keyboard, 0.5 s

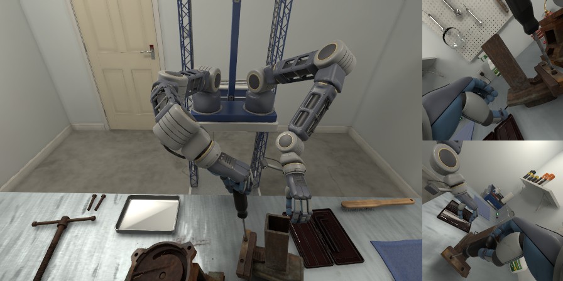R 69 398 366, 19 98 -1, 94 -19 -29, 14, tips 13 21 104, 13 58 105, 5 38 53, -9 36 47. L 237 536 395, -8 90 -42, -8 42 91, 30, tips 13 -18 105, 18 -61 105, 3 -60 105, -10 -61 102. Camera 667, 0 57 82, 100 0 0

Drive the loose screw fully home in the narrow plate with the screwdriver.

R> d1 f9 i1 e11 x14 L> a1
